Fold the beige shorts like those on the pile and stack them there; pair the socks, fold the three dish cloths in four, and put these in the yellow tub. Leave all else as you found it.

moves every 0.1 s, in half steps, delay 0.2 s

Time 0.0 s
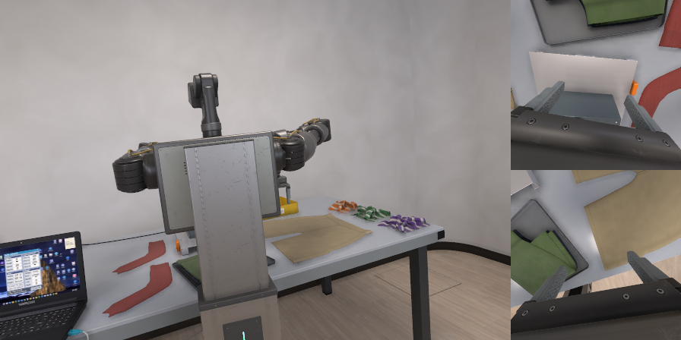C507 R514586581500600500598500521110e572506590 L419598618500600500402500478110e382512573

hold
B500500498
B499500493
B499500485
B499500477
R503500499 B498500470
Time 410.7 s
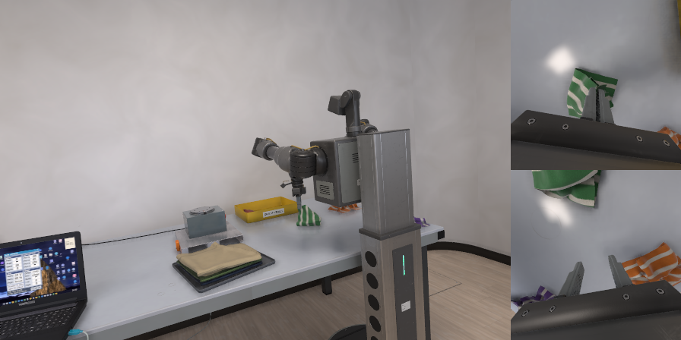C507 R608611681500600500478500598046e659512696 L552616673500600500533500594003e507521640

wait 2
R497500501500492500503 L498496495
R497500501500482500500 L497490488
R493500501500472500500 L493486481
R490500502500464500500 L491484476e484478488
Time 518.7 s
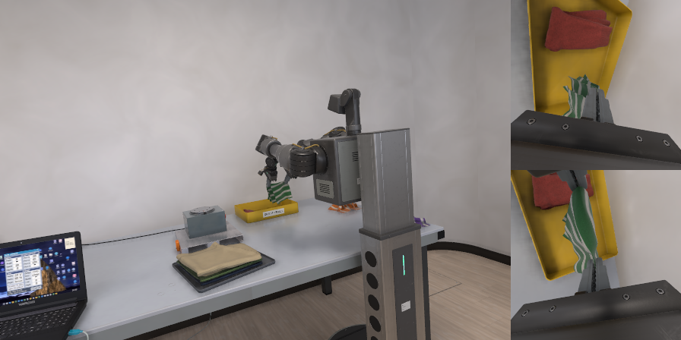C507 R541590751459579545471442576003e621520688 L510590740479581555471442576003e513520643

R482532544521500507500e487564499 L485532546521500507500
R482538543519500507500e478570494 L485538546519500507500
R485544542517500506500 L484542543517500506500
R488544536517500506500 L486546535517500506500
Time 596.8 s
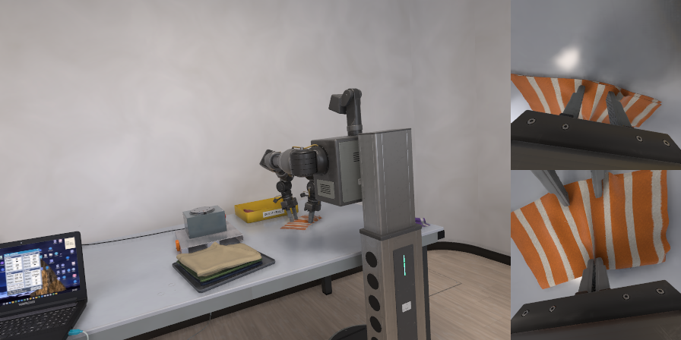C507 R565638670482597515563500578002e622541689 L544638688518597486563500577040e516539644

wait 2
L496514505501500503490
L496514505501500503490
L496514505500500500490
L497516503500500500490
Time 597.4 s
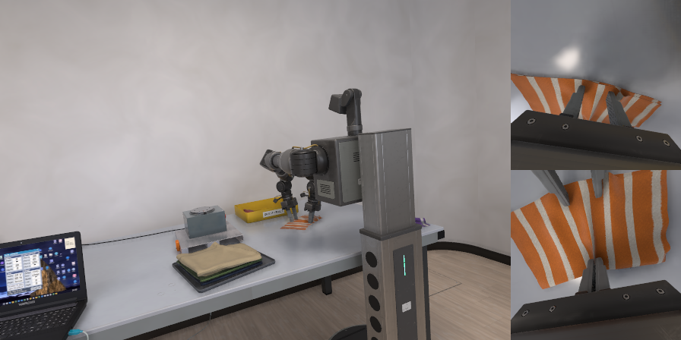C507 R565638670482597515563500578002e622541689 L544638688518597486563500577040e516539645

L497514503500500500490
L497514501499500502490
L497514501499498502490
L497514501500500500491
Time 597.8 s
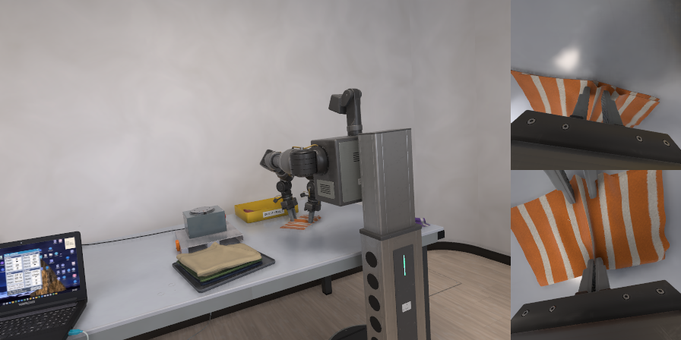C507 R565638670482597515563500578002e622541689 L544638688518597486564500577022e516539645

L497514501500500500494
hold
hold
hold
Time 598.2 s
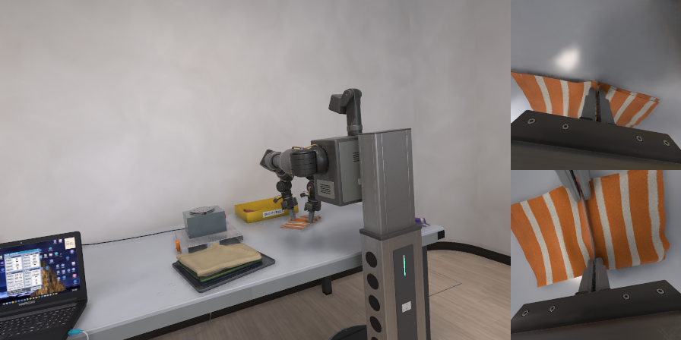C507 R565638670482597515563500578002e622541689 L544638688518597486564500577004e516540645

hold
L497516501
hold
hold
L497514501
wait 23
L497516501
hold
hold
L497514501
hold
hold
hold
hold
hold
hold
hold
hold
hold
hold
hold
hold
hold
L497516501
hold
hold
L496514498
L495510497
L495506497
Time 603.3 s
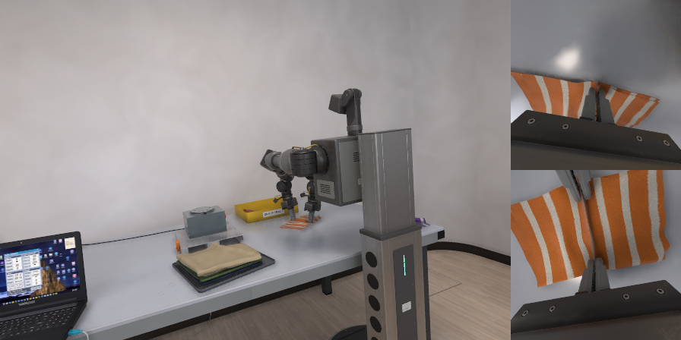C507 R565638670482597515563500578002e622541689 L544638688517597486563500577004e517540645

L495504497500498500495
hold
hold
hold
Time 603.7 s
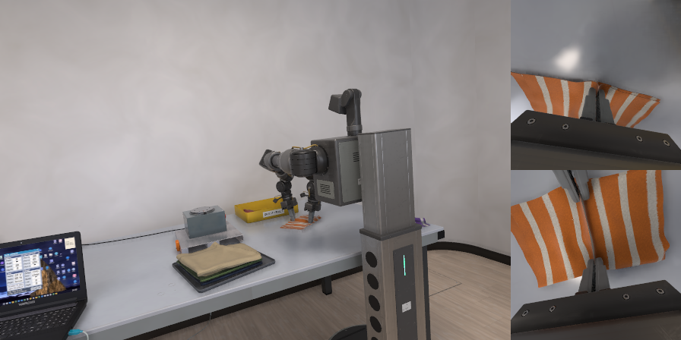C507 R565638670482597515563500578002e622541689 L544638688518597486563500578003e515539644

hold
L497504503499500502540
L497504503499500502540
L497504503500500500540
L499504502500500500540
L499504502500500500540
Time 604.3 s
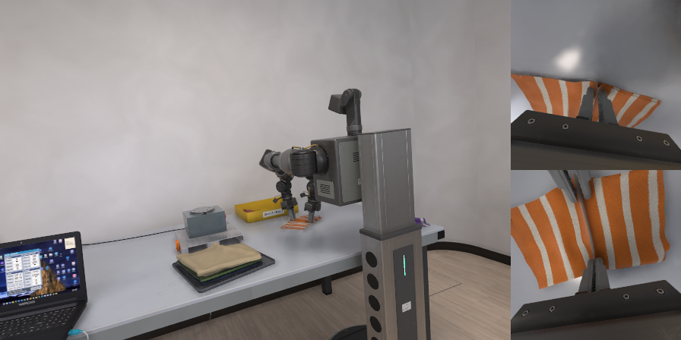C507 R565638670482597515563500578002e622541689 L543638688517597486563500578018e516539644

L499502502500500500540
L498502504500500500539
R500506500
hold
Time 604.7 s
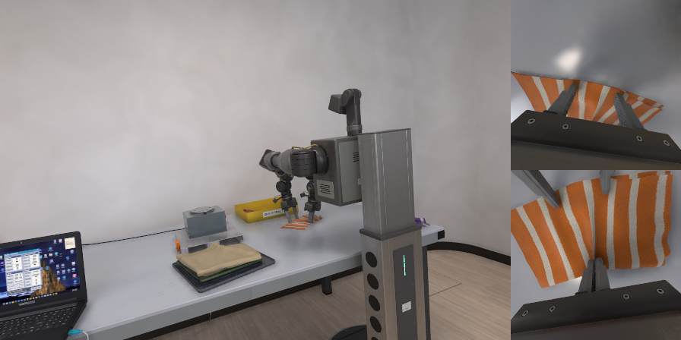C507 R565638670482597515563500578002e622541689 L543638687517597486563500578076e515539644

hold
L499504502
hold
hold
L499502502
hold
hold
L500504500
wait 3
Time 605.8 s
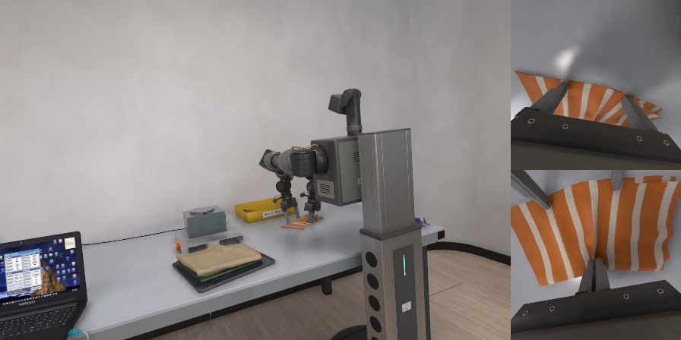C507 R565638670482597515563500578002e622541689 L543638688517597486563500577100e515539644

L502496501
L504492502
L507492503
L513496501
L516498503
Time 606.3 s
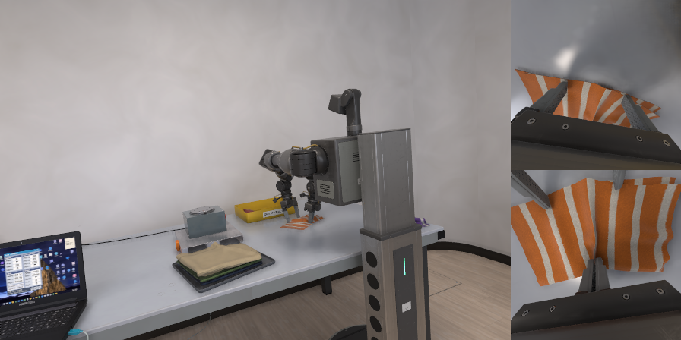C507 R565638670482597514563500578002e622541689 L544637688517597486563500578100e515539644

L514502502
L510506502
L503510499
L500508500
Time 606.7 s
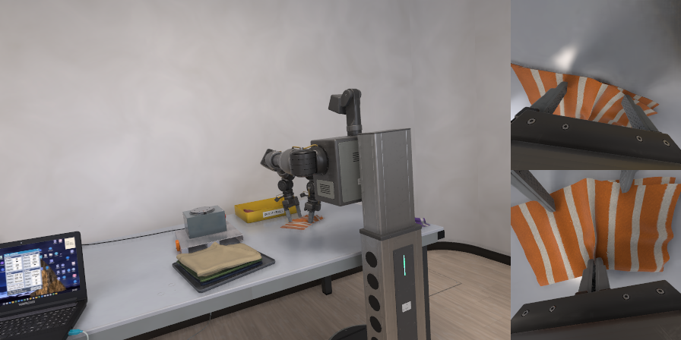C507 R565638670482597514563500578002e622541689 L546637688517597486563500578100e517539645

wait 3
L500504500
L500508500
L501510498
L501512498
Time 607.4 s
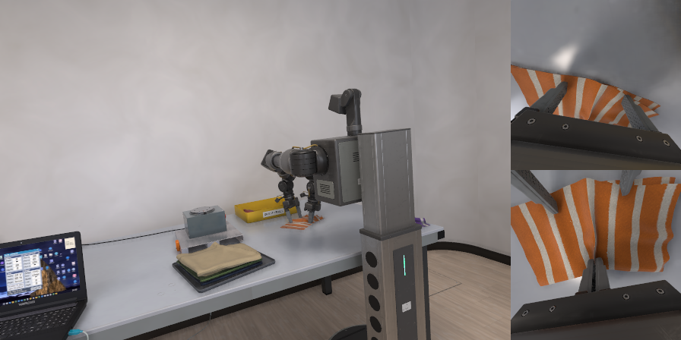C507 R565638670482597514563500578002e622541689 L547638688517597486563500578100e518540645

hold
hold
L500510500
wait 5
L500510500501500498490
L500508500501500498490
L500510500500500500490
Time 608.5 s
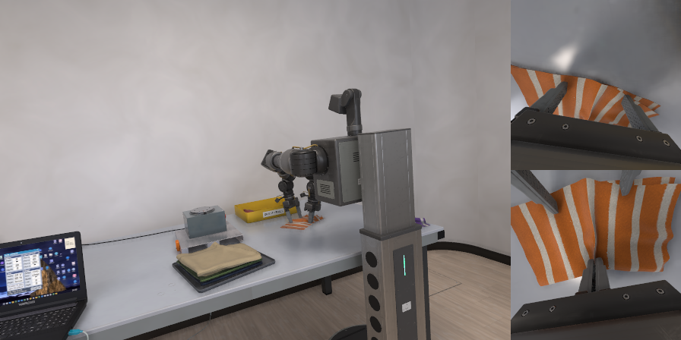C507 R565638670482597515563500578002e622541689 L547638688517598486563500578100e518540645

L500510500500500500490
L500508500500500500490
L500510500501500498490
L500510500501500498490
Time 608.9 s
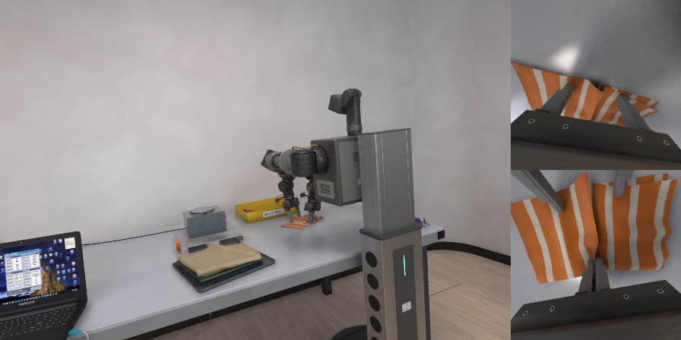C507 R565638670482597515563500578002e622541689 L547638688517598486563500578081e518540645

L500508500498500499490
hold
L502510501
L500510500
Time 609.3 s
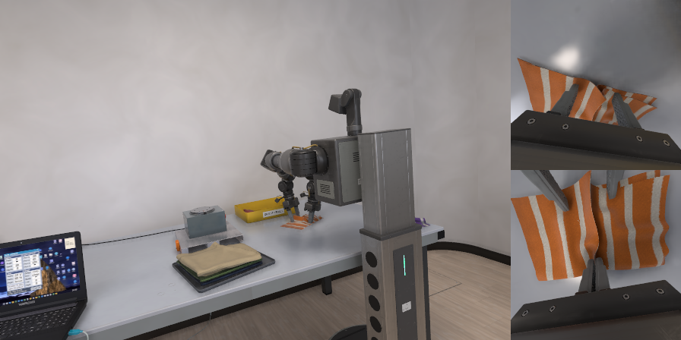C507 R565638670482597515563500578002e622541689 L547638688517597486563500578061e518540645

hold
hold
hold
hold
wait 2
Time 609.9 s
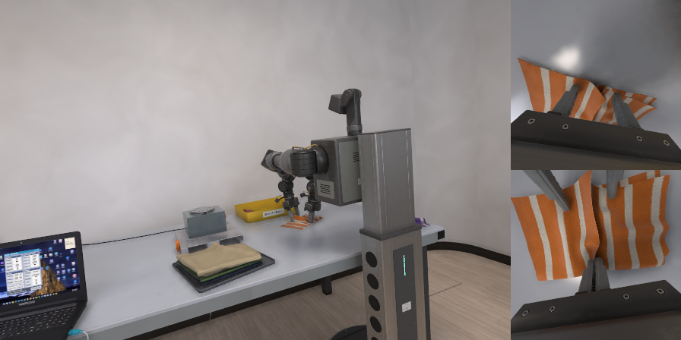C507 R565638670482597515563500578002e622541689 L547638688517597486563500578061e518540645

hold
L500508500
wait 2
L500500500
L500498500
L504500500
L506500501
hold
L502500501
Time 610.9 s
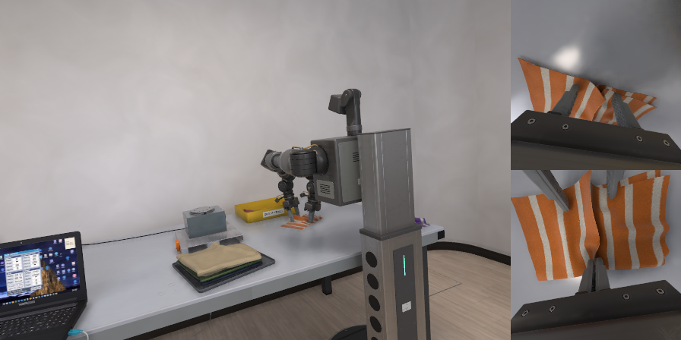C507 R565638670482597514563500578002e622541689 L547637688518597486563500578061e518539645

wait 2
L500502500500502500490
L500502500500502500490
L500500500500500500490
L500500500501500498490
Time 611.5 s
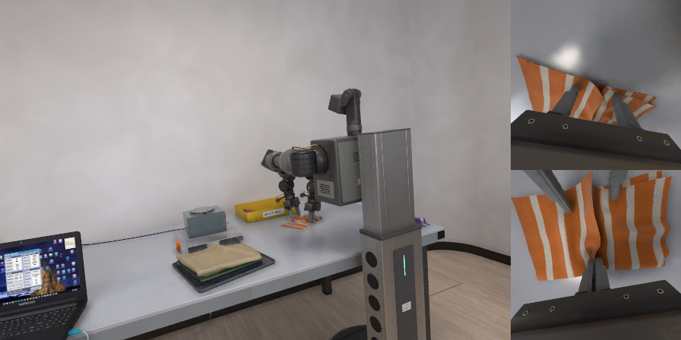C507 R565638670482597514563500578002e622541689 L548637688518597485563500577061e518539645

L500500500501500498490
L497502501500500500490
L499500502500500500490
L500500500500500500490
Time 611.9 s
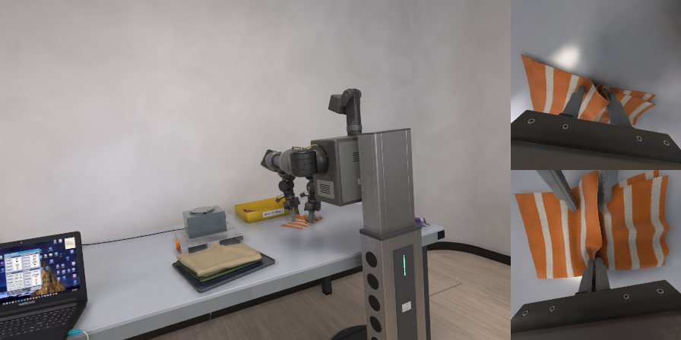C507 R565638670482597514563500578002e622541689 L548637688518597486564499577041e517539645

L500500500500500500490
L499502502500500500490
L499502502500500500490
L500502500500500500491
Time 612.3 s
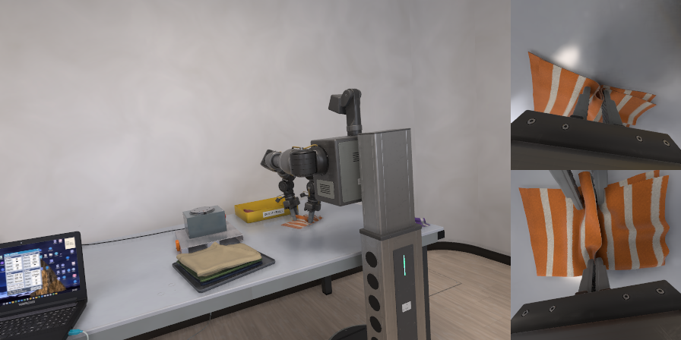C507 R565638670482597514563500578002e622541689 L548637688518597486563500577021e517539645

L500500500500500500494
hold
hold
hold
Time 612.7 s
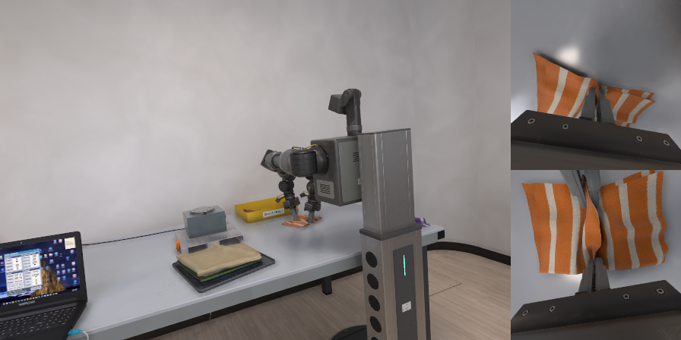C507 R565638670482597514563500578002e622541689 L548637688518597486563500577006e517539645

hold
L500502500500500500490
hold
hold
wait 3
